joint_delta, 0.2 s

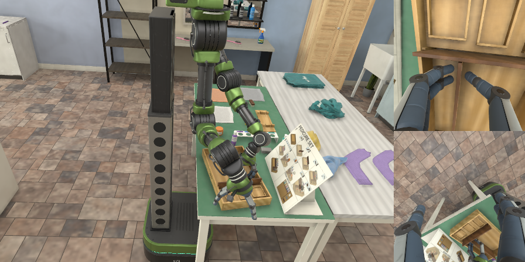R joints 80 0 111 31 -85 132, 208 -621 1076, 0 0 -100, -88 47 0, 126, tips 0 -75 146, 12 74 147, -12 74 147. L joints -55 35 27 33 -77 54, 341 -237 878, 11 -3 -99, -97 -20 -10, 20, tips 0 19 146, 12 -18 147, -12 -18 146. Torso joints 845. Base. Camera 10 -1308 1866, 4 83 -56, 100 -1 7

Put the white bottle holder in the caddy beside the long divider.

L500492521498489507501t500500500i500499500m500500500 B500500500
